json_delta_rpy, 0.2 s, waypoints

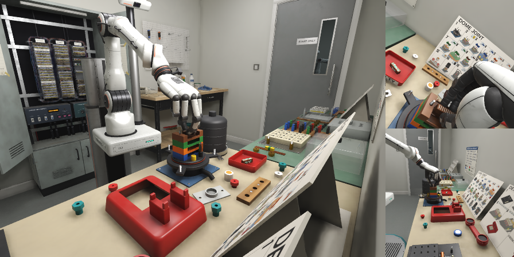R 596 51 162, 10 2 -100, 99 12 10, 8, tips 21 51 176, 33 80 178, 8 81 177, -14 60 80, -31 59 72. Base. Camera 1123 -361 361, -74 61 -29, 63 77 1

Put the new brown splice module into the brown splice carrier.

{"arm": {"position": {"x": -0.5, "y": -0.4, "z": -0.6}, "rotation": {"roll": 0.0, "pitch": 0.0, "yaw": -0.8}, "grip": 0.00, "thumb": {"thumb_x": 2.0, "thumb_y": 21.0, "thumb_z": -7.4}, "index": {"index_x": -2.1, "index_y": -10.5, "index_z": -3.9}, "middle": {"middle_x": -0.1, "middle_y": -9.0, "middle_z": -4.0}, "ring": {"ring_x": -0.3, "ring_y": 0.4, "ring_z": -0.4}, "little": {"little_x": 0.6, "little_y": -0.1, "little_z": -0.1}}}
